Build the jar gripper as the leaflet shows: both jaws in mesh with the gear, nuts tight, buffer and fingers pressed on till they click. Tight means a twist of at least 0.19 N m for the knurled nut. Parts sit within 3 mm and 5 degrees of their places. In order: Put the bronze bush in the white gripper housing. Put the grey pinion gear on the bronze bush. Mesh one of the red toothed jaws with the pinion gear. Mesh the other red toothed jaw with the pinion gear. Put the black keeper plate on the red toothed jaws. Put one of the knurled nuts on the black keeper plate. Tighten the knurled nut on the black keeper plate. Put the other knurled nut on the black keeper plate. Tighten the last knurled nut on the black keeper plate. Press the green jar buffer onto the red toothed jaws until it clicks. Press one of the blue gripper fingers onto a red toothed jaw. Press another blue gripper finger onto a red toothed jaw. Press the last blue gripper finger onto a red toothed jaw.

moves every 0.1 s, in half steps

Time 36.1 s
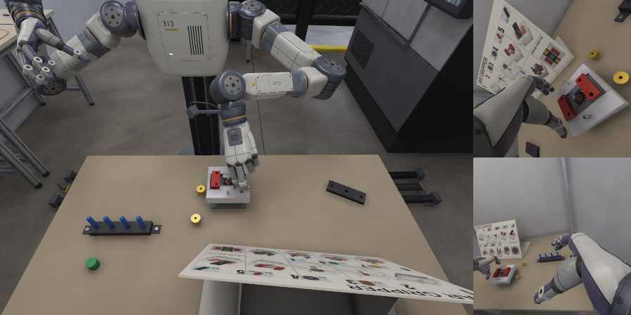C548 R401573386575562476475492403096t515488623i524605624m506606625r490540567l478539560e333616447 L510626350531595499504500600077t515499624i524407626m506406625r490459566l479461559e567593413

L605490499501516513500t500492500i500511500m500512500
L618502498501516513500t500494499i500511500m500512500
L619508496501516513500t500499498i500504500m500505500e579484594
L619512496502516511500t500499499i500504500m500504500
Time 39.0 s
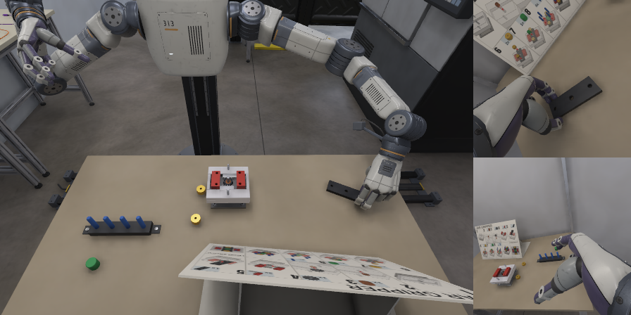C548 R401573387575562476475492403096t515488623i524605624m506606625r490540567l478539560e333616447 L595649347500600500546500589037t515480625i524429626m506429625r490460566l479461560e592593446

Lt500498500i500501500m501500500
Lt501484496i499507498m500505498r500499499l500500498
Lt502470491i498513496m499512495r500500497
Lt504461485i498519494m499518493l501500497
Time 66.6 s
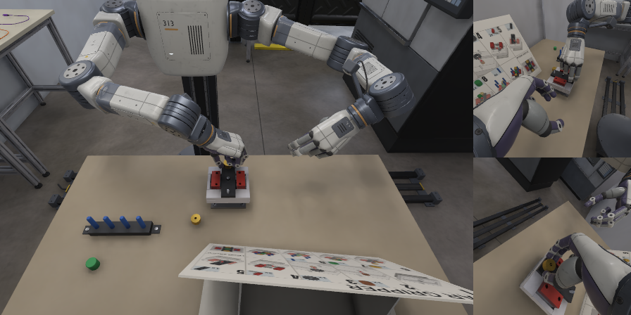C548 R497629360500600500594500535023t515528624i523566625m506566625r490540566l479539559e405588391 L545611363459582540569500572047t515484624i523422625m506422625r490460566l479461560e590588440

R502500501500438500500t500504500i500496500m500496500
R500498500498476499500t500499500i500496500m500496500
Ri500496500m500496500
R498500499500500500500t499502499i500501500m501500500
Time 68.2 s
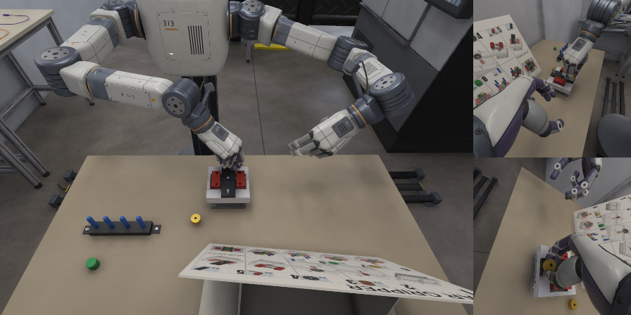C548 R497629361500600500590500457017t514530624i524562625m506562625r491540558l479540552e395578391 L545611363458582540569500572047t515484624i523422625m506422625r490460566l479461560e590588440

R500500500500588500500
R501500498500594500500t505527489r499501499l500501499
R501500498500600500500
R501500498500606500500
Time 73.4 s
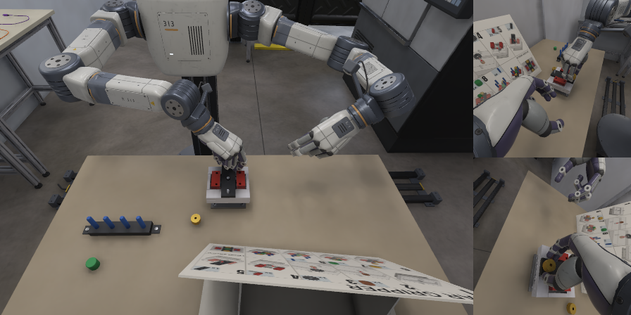C548 R497629361500600500597500477030t515524624i524569625m506569625r490540565l478540558e396582391 L545611363458582540569500572047t515484624i523422625m506422625r490460566l479461560e590587440

R501502498501412498500
R502500501501408498500t500504500i500496500m500495500l501500501
R500500500500402500500e580508503
R502500501500418500500t500504500i500496500m500495500e577488504
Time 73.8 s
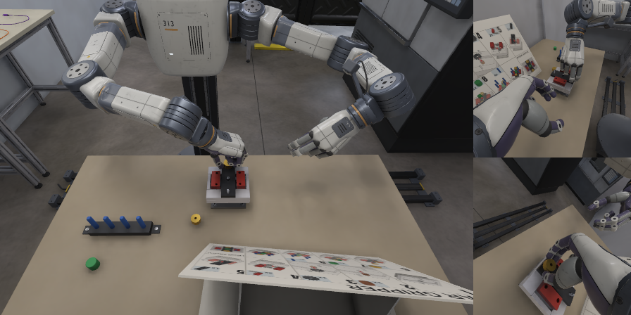C548 R497629361500600500591500541023t515527624i524566625m506565625r490540566l479539559e407588391 L545611363459582540569500572047t515484624i523422625m506422625r490460566l479461560e590587440

R502500501501454498500t500504500i500496500m500495500
Rt500499500i500496500m500495500
Ri500496500m500497500
Rt500502499i499500500m500498499
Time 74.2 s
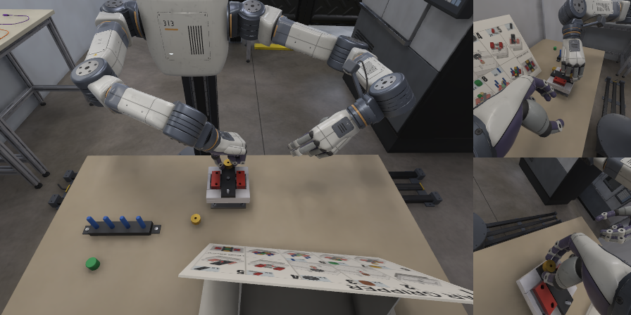C548 R497629361501600501585499552022t515526625i524563625m506563626r490540566l479540559e413586392 L545611363459582540569500572047t515484624i523422625m506422625r490460566l479461560e590587440

R498500499499508502500t501514497i499496499m500494497r500500499l500500499
R499500497499542502500t502524493i498491497m499489495r500500497l500500497
R498500499499580502500t503530489i498487495m499486493
R498500499500594500500m499487494r500500497e415478498
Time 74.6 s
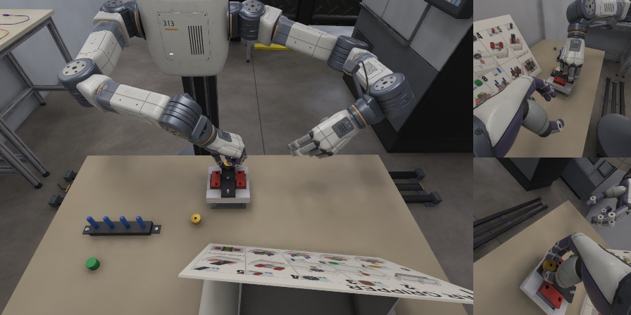C548 R497629361499600500598501518017t515530624i524563625m506562625r490540563l479540557e405586391 L545611363458582540569500572047t515484624i523422625m506422625r490460566l479461560e590587440

R498500499499592497500t502525491i498488496r500500497l501501498
R500500500500588500500t503527490i498486495m500486494l501501498
R500500500500584500500r500500497l501501498e478474500 Le500500500
R500500500500584500500r500500497l500500498e494502501
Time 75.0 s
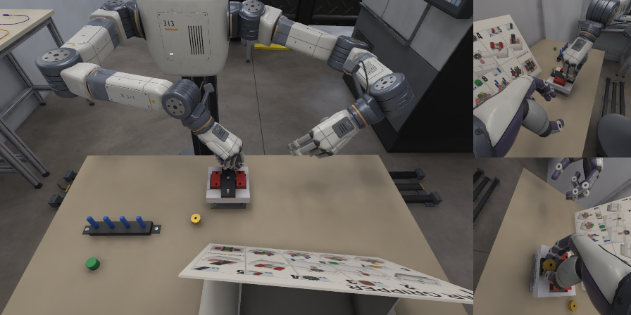C548 R497629361500600500591500459017t515530624i524562625m507562625r490540560l479541554e395579391 L545611363458582540569500572047t515484624i523422625m506422625r490460566l479461560e590587440

R500500500501588498500l500500498
R500500500500592500500r500501497l500500498
R500500500500598500500
R501500498500604500500l500501498e569484498
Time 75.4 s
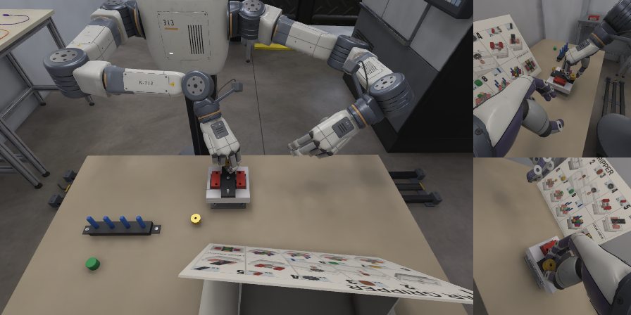C548 R497629361501600500547500412017t515530624i524562625m507562625r490541557l479541552e400579390 L545611363459582540569500572047t515484624i523422625m506422625r490460566l479461560e590587440

R501500498502608501500
R501500498501608503500t503526490i498488496r500501499
R501500498501576503500t502513496i499494498m499493497
R500500500499526502500t501500500i500501500m500501500r500500501l500499501
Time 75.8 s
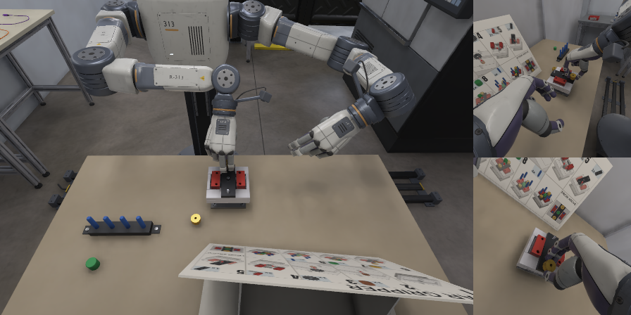C548 R497629361500600500488500401018t514529624i524561625m507562625r490542556l478542551e416578391 L545611363458582540569500572047t515484624i523422625m506422625r490460566l479461560e590588440

R500500500500472500500t501498500i500503500m500502500r500499501
R500500500502428501500t501496500i500505500m500504500e440496493
R500500500502404501500t501496500i500506500m500507500r500499502l500500502
R500500500500398500500r500499504e417500497
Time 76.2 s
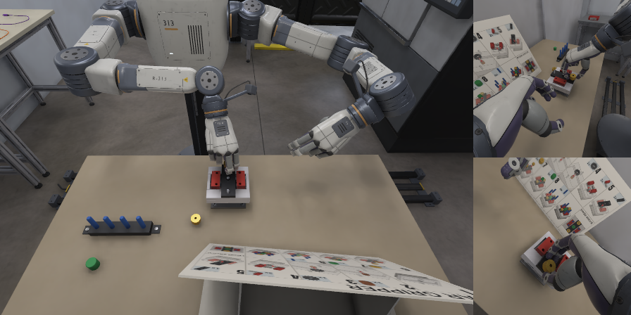C548 R497629361499600500537500407028t515524624i524567625m507568625r491540558l478541553e407578390 L545611363458582540569500572047t515484624i523422625m506422625r490460566l479461560e590587440

R499502502501396498500t500499500i499503500m500503500l501499505
R500500500501398498500r499501505l500499503
R499498497501402498500r499500504l500500503e467504502
R498498499501408498500r500501503l500500502
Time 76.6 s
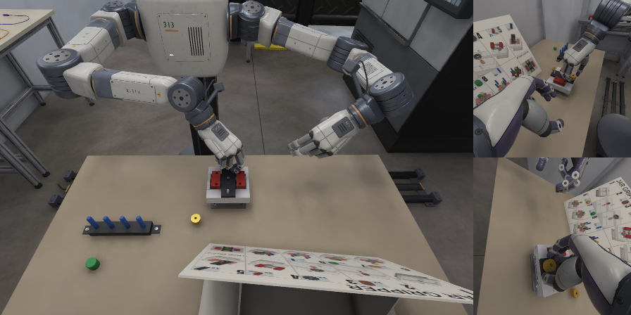C548 R497629361499600500588501453031t515524624i524569625m507569625r490540564l478540557e396579391 L545611363458582540569500572047t515484624i523422625m506422625r490460566l479461560e590588440

R500498500501410498500r500500502
R501502498501410498500r500500502
R501500498501410498500t500503500i500498501m499496500l501499502
R500500500501406498500t500505500i500497501m499495500
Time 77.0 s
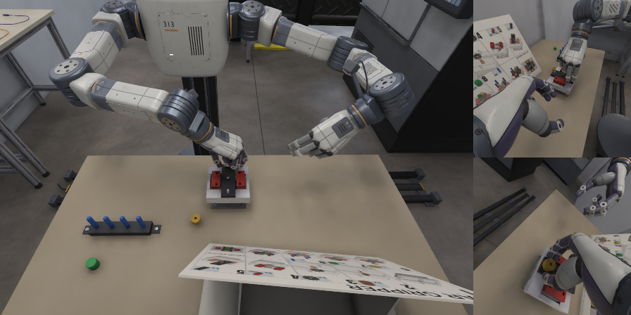C548 R497629360499600500599501514028t515525624i524568625m506568625r490540566l479539559e400586391 L545611363459582540569500572047t515484624i523422625m506422625r490460566l479461560e590588440

R502500501501402498500i500496500m500495500e587502503
R502500501501428498500t500504500i500494500m500495500
Rt500504500i500494500m500499500
Rt500499500i500495500
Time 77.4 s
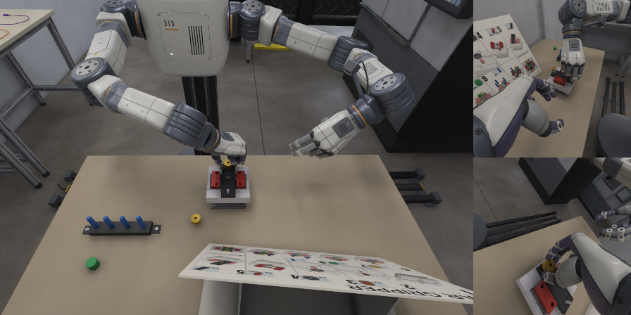C548 R497629361500600501586499552021t515528625i524563626m506564626r490540566l479539560e412586391 L545611363458582540569500572047t515484624i523422625m506422625r490460566l479461560e590587440

Rt500508498i500496498m500496498r500500499l500500499
Rt501518494i499492497m500490496r500500497l500500498
R500502500499514502500t502522492i498490496m500488495l501500497
R500500500499554502500t502521493r500500497e440492496
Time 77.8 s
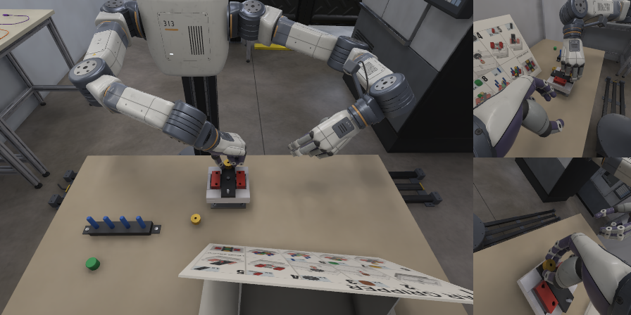C548 R497629361500600500589500545018t515530624i524563625m507562625r490540564l479539557e412586391 L545611363458582540569500572047t515484624i523422625m506422625r490460566l479461560e590587440

R500500500500586500500t502521493i498489497r500500497l501501497e414474495
R500500500499594497500t502522493i498489497r500500497
R500500500499586497500t502525491i498488496m499488495r500500497l500500498
R500500500500582500500t503527490i498487495m499487495r500500497l500500498e468444500
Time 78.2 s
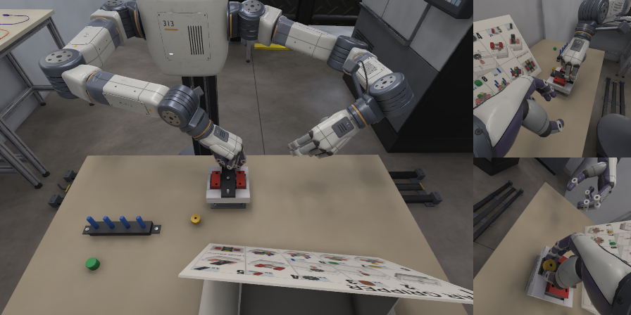C548 R497629361500600500599500483017t515530624i524562625m506562625r490540561l479539554e397580391 L545611363458582540569500572047t515484624i523422625m506422625r490460566l479461560e590587440

R500500500500580500500l500500498
R500500500500580500500r500501497l500501498e500478500
R500500500500584500500m499487494l500501498e510530500 Le500504500
R501502498500598500500e533558498 Le500502500
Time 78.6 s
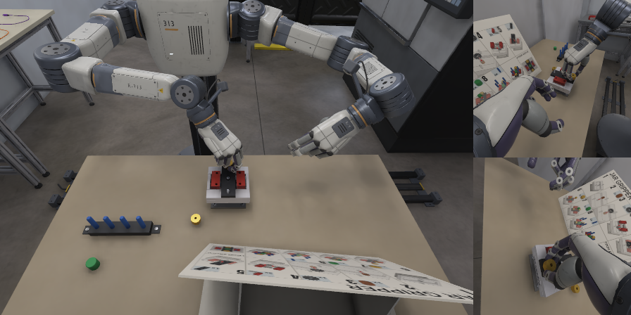C548 R497629361500600500573500432017t514530624i524562625m506562625r490541557l479540552e396575391 L545611363458582540569500573047t515484624i523422625m506422625r490460566l479461560e590587440

R501500498500612500500
R501500498500620500500t505527489r500501499l500501499
R501500498500604500500t503518494i498492497m500491496
R498500499500554500500t501505499i500498499m500498499r499500500l500500501
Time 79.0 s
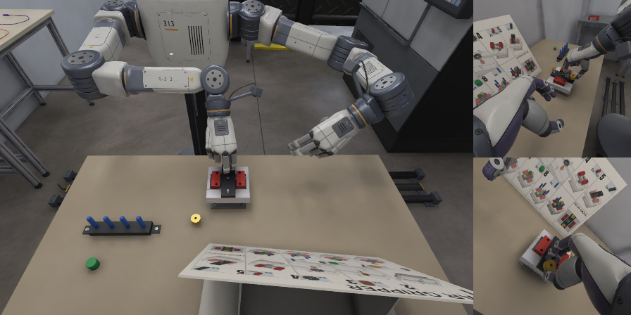C548 R497629361501600500514500401017t514530624i524562625m506562625r490541557l478541551e409580391 L545611363459582540569500572047t515484624i523422625m506422625r490460566l479461560e590587440

R498500499502494501500t500499500i500502500m500502500r500499501l500499501
R498500499501438503500t500497500i500504500m500504500
R500500500501406503500t500496500i500506500m500506500r500500501e429498498
R498502499500392500500t500496500i500505500m500506500r500500502l501499504
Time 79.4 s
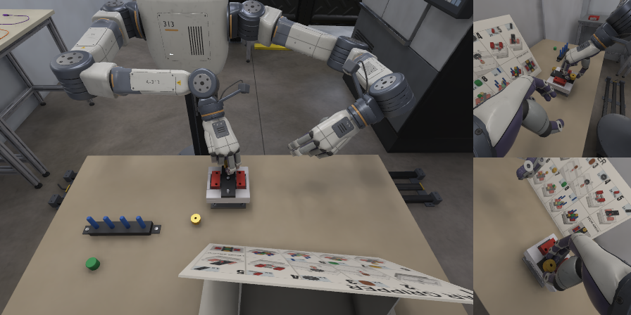C548 R497629361500600500543500410025t514526624i524566625m506566625r490541558l478540552e403581390 L545611363458582540569500572047t515484624i523422625m506422625r490460566l479461560e590588440

R500500500501392498500m501503500r500501505l501499503e443500502
R500498500501400498500t501499500
R500498500501408498500r500500503l500500502
R500502500501412498500r500500502
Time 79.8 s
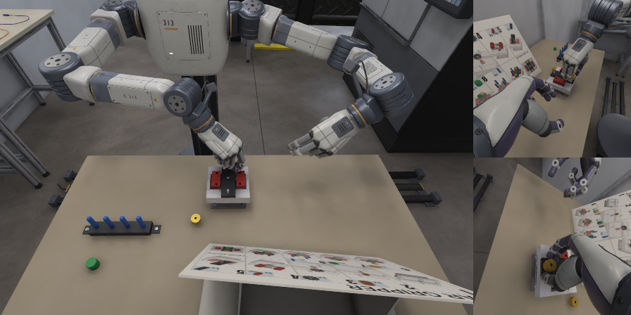C548 R497629361499600500594501467030t515524624i524569625m507569625r490541563l479539556e396582391 L545611363459582540569500572047t515484624i523422625m506422625r490460566l479461560e590587440

R501500498501412498500t500501500i499500500r500500502
R501500498501412498500t500505500i499497500m500496500r500499503l500500504
R500500500501404498500i500496500
R502500501501400498500t500504500m500496500e587502503
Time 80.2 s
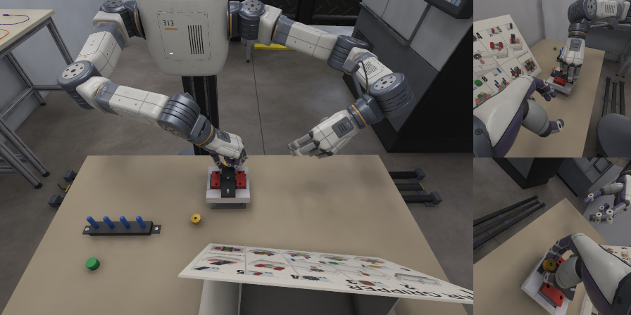C548 R497629360500600500598500522024t515527624i524567625m507566625r490540565l478539559e404588391 L545611363459582540569500572047t515484624i523422625m506422625r490460566l479461560e590587440

R502500501499428497500t500504500i500496500m500496500
R502498501498466499500t500499500i500496500m500501500
Ri500496500m500502500
Rt500505499i499500500m500498500
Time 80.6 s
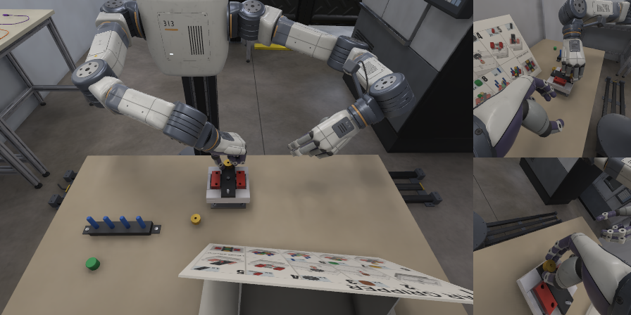C548 R497629361501600500585499552023t515527624i524563625m507566625r490540566l478539560e413587392 L545611363459582540569500572047t515484624i523422625m506422625r490460566l479461560e590587440

Rt501517496i499496499m499492498r500501498l501500498
Rt502520494i498493497m499490496r500500497
R501500498500504500500t502519494i499491497m499491496l501500497
R501500498500530500500t503527489i498487495m500487494r500500497e466494496
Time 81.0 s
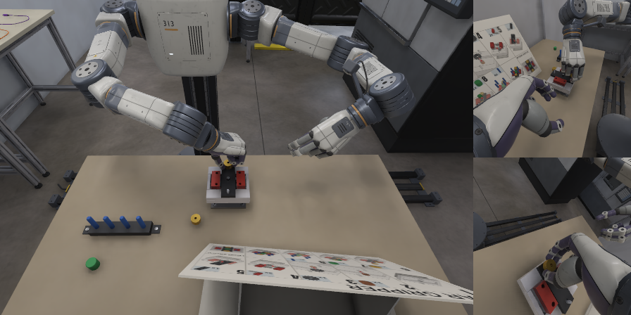C548 R497629361500600500586500552018t515530624i523563625m506563625r490540563l479539558e412587392 L545611363459582540569500572047t515484624i523422625m506422625r490460566l479461560e590587440

R501500498500564500500t503530488i498485495m500486494r500500497l501500497
R501498498500586500500t503534485i497484494m500485493
R500498500500592500500i497483494r500500497l500500498
R501500498500590500500t503534484i497483493m499484492l500500498e451458498
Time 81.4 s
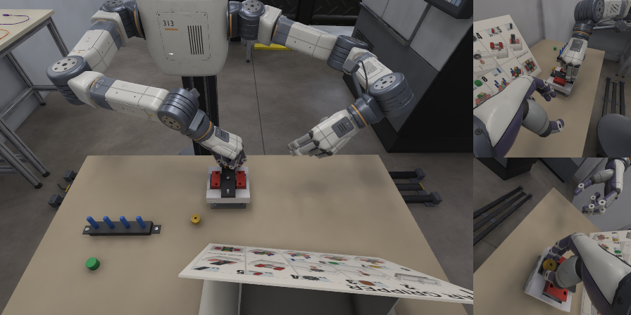C548 R497629361500600500600500494017t515531624i524562625m507563624r491540560l479540555e399584391 L545611363458582540569500572047t515484624i523422625m506422625r490460566l479461560e590587440

R501500498500586500500r499500497l500500498
R500500500501586498500e486478500 Le500500500
R501500498501588498500m498484493r500501498l500501498
R501500498500588500500
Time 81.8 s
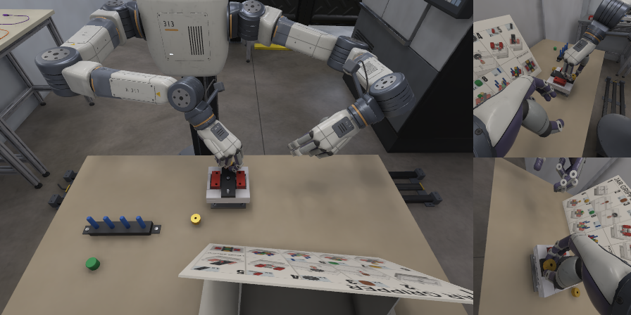C548 R497629361500600501578500438017t515531624i524562625m507562624r490540557l479540552e395578391 L545611363459582540569500572047t515484624i523422625m506422625r490460566l479461560e590587440

R501498498499588502500
R501498498500586500500r499502499l500501499
R499498497500582500500
R499498497500574500500
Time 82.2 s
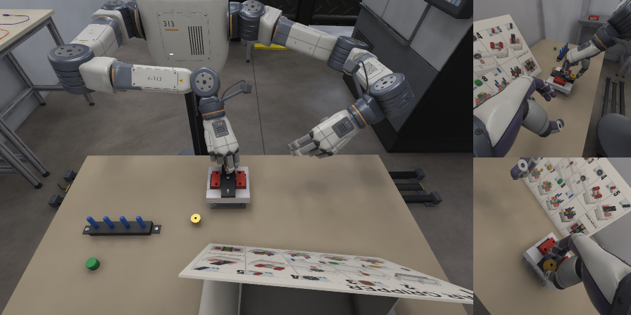C548 R497629361501600500532500405017t514531624i524562625m506563625r490542556l478541551e404576390 L545611363459582540569500572047t515484624i523422625m506422625r490460566l479461560e590587440

R499498497499568502500
R499498497499550502500
R499498497502526501500
hold
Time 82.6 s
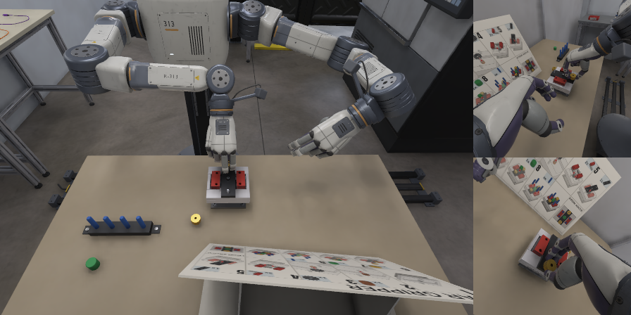C548 R498629361500600500503500400017t513531624i524562624m506563625r490542556l478541551e412577391 L545611363458582540569500572047t515484624i523422625m506422625r490460566l479461560e590587440

hold
hold
R498498496500520500500e518494502
R497498498500536500500
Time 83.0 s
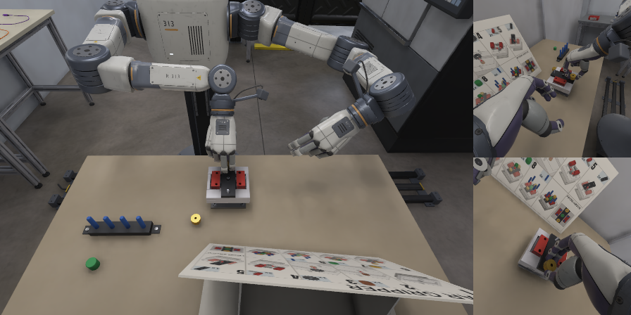C548 R498629361501600500495500400017t513531624i524562624m506563625r490542556l478541551e414576391 L545611363459582540569500572047t515484624i523422625m506422625r490460566l479461560e590587440

R498498499500530500500t507535484r500501500
hold
hold
R497498498502500501500
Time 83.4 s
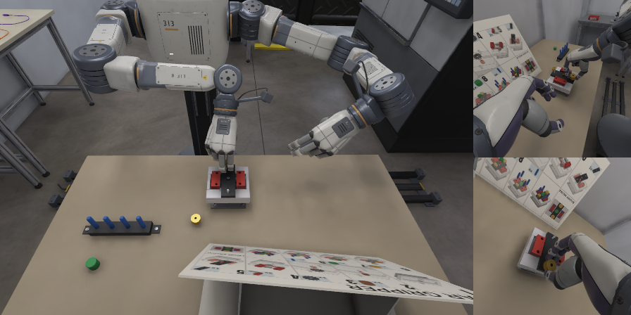C548 R498629361501600500486500401017t513531624i524562624m506563625r490543556l478541551e417576392 L545611363458582540569500572047t515484624i523422625m506422625r490460566l479461560e590587440

hold
hold
R497498498500520500500
R498498499500536500500
